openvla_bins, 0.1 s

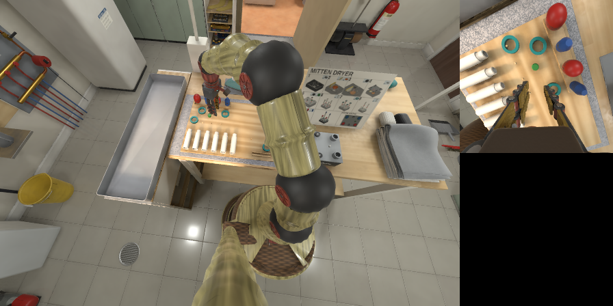R -82 -245 854, 0 39 92, 46 -82 35, 35. Base. Camera 796, 0 -38 -92

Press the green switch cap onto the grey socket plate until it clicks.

118 125 134 128 125 120 67 128 128 128
